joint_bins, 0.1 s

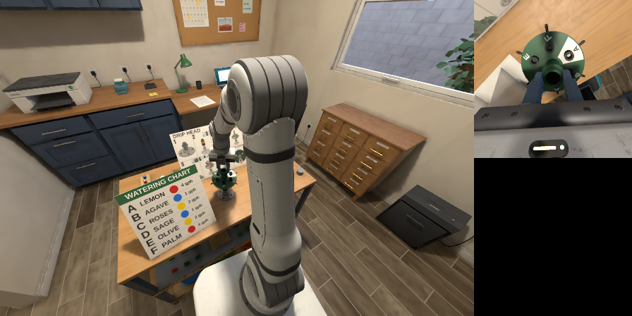R joints 1 16 119 0 46 24, 497 -6 197, 0 -1 -100, -42 -91 0, 30. Torso joints 506. Base. Camera 1 120 743, 68 -27 -68, -36 -93 0

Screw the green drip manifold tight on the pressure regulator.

128 128 128 128 128 166 57 128 128 128 128
